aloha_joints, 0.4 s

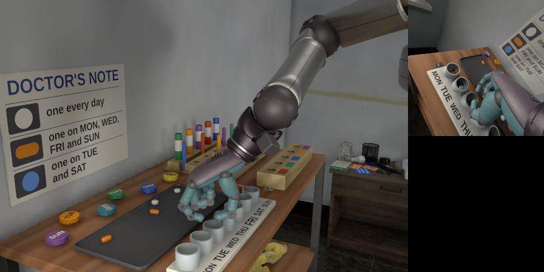R joints 47 105 59 115 22 -58 -100, 471 115 41, 0 0 -100, 97 26 0, 10, tips 18 29 107, 18 63 108, 7 45 64, -10 42 57, -22 42 52. Torso joints 804. Base. Camera 320 747 362, 24 -94 -24, -97 -25 0
[0.828, 1.836, 1.030, 2.005, 0.392, -1.004, -1.751, 0.11, 0.018, 0.029, 0.107, 0.018, 0.063, 0.108, 0.007, 0.045, 0.064, -0.010, 0.042, 0.057, -0.022, 0.042, 0.052, 0.804, 0.000, 0.000, 0.000]

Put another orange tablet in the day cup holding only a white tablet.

[0.619, 1.897, 1.212, 1.736, 0.502, -1.161, -1.655, 0.10, 0.018, 0.029, 0.106, 0.018, 0.064, 0.108, 0.006, 0.043, 0.073, -0.010, 0.041, 0.064, -0.021, 0.039, 0.058, 0.804, 0.000, 0.000, 0.000]
